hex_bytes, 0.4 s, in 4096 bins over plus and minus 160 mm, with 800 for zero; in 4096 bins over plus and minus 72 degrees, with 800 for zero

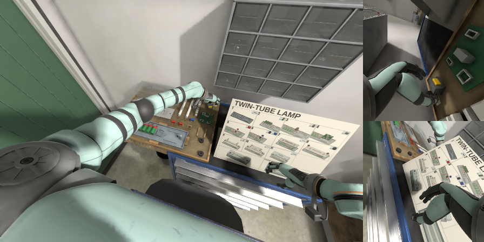R 354 499 112, 0 100 0, -29 0 96, 37, tips 13 15 104, 20 64 106, 5 64 105. L 180 528 551, 15 88 46, -99 11 11, 53, tips 13 -7 104, 20 -72 105, 6 -72 105. Base. Head 18 52. Camera 1560, 0 79 61, 100 0 0

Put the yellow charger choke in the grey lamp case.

8008008008008008008A88008008008008008008008008008768198B27F88007F46C78017B680180081E80080082D801800800800800800
